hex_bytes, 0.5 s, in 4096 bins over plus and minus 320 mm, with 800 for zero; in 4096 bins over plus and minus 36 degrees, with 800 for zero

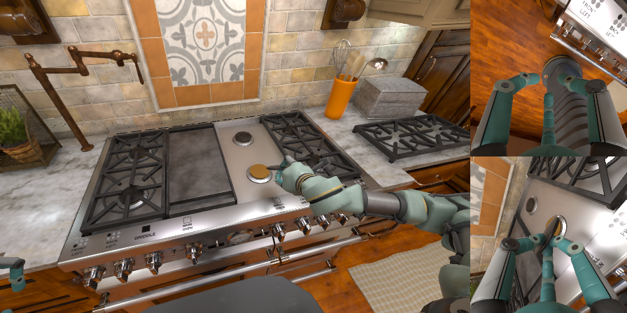R 159 464 454, -14 53 84, 8 85 -52, 1, tips 0 -14 146, 3 3 147, -7 3 146. L -440 449 94, 0 100 0, 27 0 96, 35, tips 0 26 147, 22 -12 147, -22 -13 147. Base. Head -14 41. Camera 588, 0 66 75, 100 0 0

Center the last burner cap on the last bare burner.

8018017FC800800800DDF8008008008008008008008008007FD7FD7FF800800800BF98008008008008008008008008007AB5FC7C5800800
